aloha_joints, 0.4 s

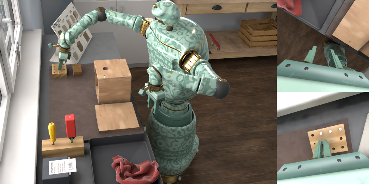R joints 117 47 -118 77 111 -73 68, 656 -371 65, 28 -7 -96, -30 -95 -1, 6. L joints 144 73 -116 122 145 -117 86, 419 344 186, 0 0 -100, 0 -100 0, 44. Torso joints 218. Base. Camera 1152 1381 1215, -42 -68 -59, -87 49 6
[2.511, 1.274, -2.022, 2.122, 2.536, -2.041, 1.498, 0.40, 2.045, 0.821, -2.068, 1.346, 1.943, -1.270, 1.192, 0.06, 0.218, 0.000, 0.000, 0.000]

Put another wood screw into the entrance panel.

[2.511, 1.275, -2.022, 2.122, 2.536, -2.041, 1.498, 0.40, 2.094, 0.819, -2.093, 1.354, 1.981, -1.292, 1.192, 0.00, 0.218, 0.000, 0.000, 0.000]
